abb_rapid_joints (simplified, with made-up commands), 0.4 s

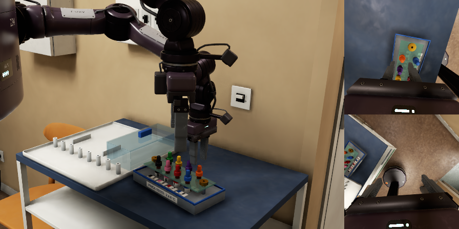R joints 136 32 -131 99 -71 35 149, 504 -201 355, 0 0 -100, 0 -100 0, 110. L joints 91 22 -116 62 -67 13 87, 598 190 124, 0 0 -100, -70 -71 0, 36. Torso joints 891. Base. Camera 452 -897 620, 6 95 -31, 100 -5 2
T_ROB_R: MoveAbsJ [136.0,32.2,-131.3,98.9,-71.2,35.0,148.5], v10, fine, tool0;
T_ROB_R: g_MoveTo 110.0;
T_ROB_L: MoveAbsJ [91.4,22.4,-116.2,62.1,-67.1,12.6,87.4], v10, fine, tool0;
T_ROB_L: g_MoveTo 36.2;
Set_torso [891.2];
Set_base [0.0,0.0,0.0];

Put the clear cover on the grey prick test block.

T_ROB_R: MoveAbsJ [136.0,32.2,-131.3,99.0,-71.2,34.9,148.6], v10, fine, tool0;
T_ROB_L: MoveAbsJ [98.1,31.8,-120.9,74.4,-65.9,13.4,72.4], v150, fine, tool0;
Set_base [-0.1,0.0,0.0];
